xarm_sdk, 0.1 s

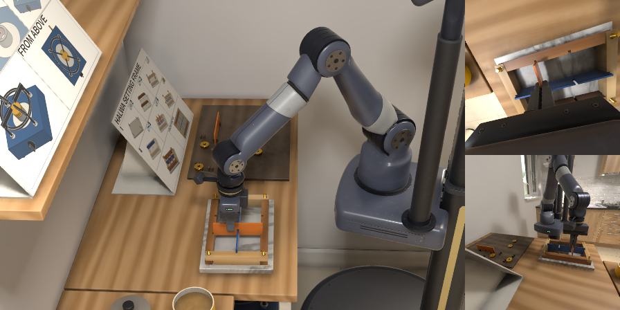R 402 340 929, 3 1 -100, 29 -96 0, 3. Base. Camera -83 1519 2138, 29 -74 -61, -94 -34 -4
arm.set_servo_cartesian([402.2, 339.8, 929.5, -179.9, -2.1, 17.1])
arm.set_gripper_position(21)
base.move(0.0, 0.0, 0.0)

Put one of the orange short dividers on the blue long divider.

arm.set_servo_cartesian([402.0, 339.9, 925.4, -179.9, -2.1, 17.1])
arm.set_gripper_position(0)
base.move(0.1, -0.1, 0.0)
